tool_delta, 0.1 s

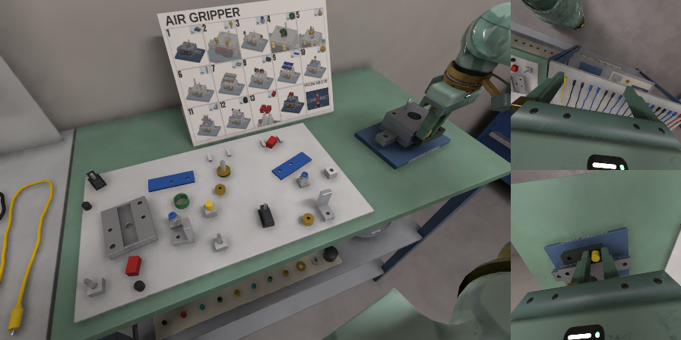R 390 371 443, -2 100 1, -88 -1 -47, 21. L -446 186 -118, 0 100 0, -88 0 -48, 110. Base. Head -29 49. Camera 1310, 0 75 66, 100 0 0

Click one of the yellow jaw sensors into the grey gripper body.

R501500496500500500479 L500500500 B500500500
